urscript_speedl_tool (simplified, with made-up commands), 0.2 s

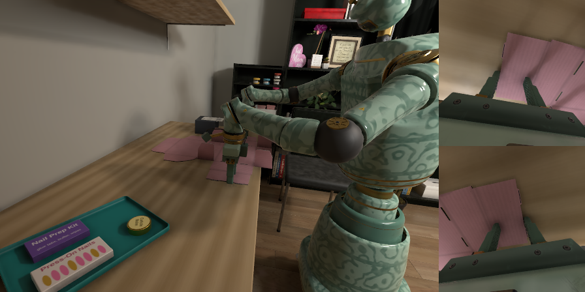R 155 335 1128, -1 100 -7, 21 7 97, 51. L 57 335 661, 2 100 6, 20 -6 98, 51. Base. Camera 1109, 2 34 94, 100 -5 0

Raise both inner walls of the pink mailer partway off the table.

right: speedl(in_tool([-0.001, -0.015, -0.024, 0.00, 0.00, 0.00]), a=5)
right: rq_move(138)
left: speedl(in_tool([0.000, 0.017, -0.023, 0.00, 0.00, 0.00]), a=5)
left: rq_move(138)
set_base([0.000, 0.000, 0.00])
